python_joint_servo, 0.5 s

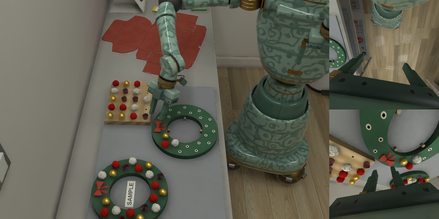R joints 85 76 -90 99 82 -70 75, 537 -488 95, 39 -17 -90, 40 92 0, 37. L joints 132 19 -94 118 150 -100 126, 348 28 311, 0 0 -100, 0 100 0, 110. Torso joints 260. Base. Camera 1392 -209 1105, -65 -19 -74, -28 96 0
right.servo_j([1.484, 1.326, -1.569, 1.723, 1.425, -1.214, 1.301])
right.gripper.move(0.037)
left.servo_j([2.302, 0.336, -1.636, 2.056, 2.611, -1.737, 2.205])
left.gripper.move(0.110)
torso.move(0.260)
base.move(0.000, 0.000, 0.000)

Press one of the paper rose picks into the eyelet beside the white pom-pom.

right.servo_j([1.409, 1.600, -1.559, 1.702, 1.562, -0.982, 0.803])
